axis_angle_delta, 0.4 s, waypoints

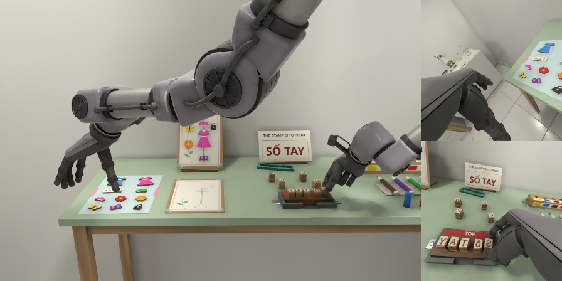R 124 -380 44, 40 13 -91, 6 -99 -12, 7, tips 15 31 124, 22 60 126, 5 45 62, -12 43 56, -28 40 51. L 623 -3 150, 0 0 -100, -100 0 0, 96, tips 15 12 123, 26 -105 124, 5 -106 125, -16 -106 122, -40 -102 103. Base. Camera 96 571 477, 36 -89 -30, -93 -37 -2

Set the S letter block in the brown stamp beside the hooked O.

right position: 0.0 0.0 0.4; rotation: 0.59 0.54 -0.60 0.1; gripper: 0.0; thumb: 0.5 2.0 -0.6; index: -0.1 -1.9 -0.8; middle: 0.0 0.0 0.0; ring: 0.0 0.0 0.0; little: 0.0 0.0 0.0
left position: 0.0 0.0 0.0
base: 0.0 0.0 0.0
